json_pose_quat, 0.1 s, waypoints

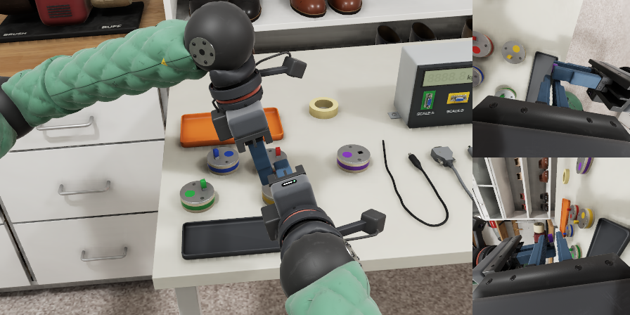R 563 589 130, -17 98 -13, 26 -8 -96, 20. L 536 592 132, 26 -9 -96, 16 -98 13, 7. Camera 552 14 585, -8 80 -59, 100 6 -5
{"right": {"position": [0.563, 0.589, 0.130], "rotation": [0.660, -0.735, -0.155, -0.026], "gripper": 0.020}, "left": {"position": [0.536, 0.592, 0.132], "rotation": [0.055, 0.986, 0.089, 0.126], "gripper": 0.007}}

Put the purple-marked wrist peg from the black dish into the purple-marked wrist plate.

{"right": {"rotation": [0.660, -0.735, -0.151, -0.022], "gripper": 0.000}, "left": {"position": [0.536, 0.593, 0.132], "rotation": [0.056, 0.986, 0.093, 0.125], "gripper": 0.000}}
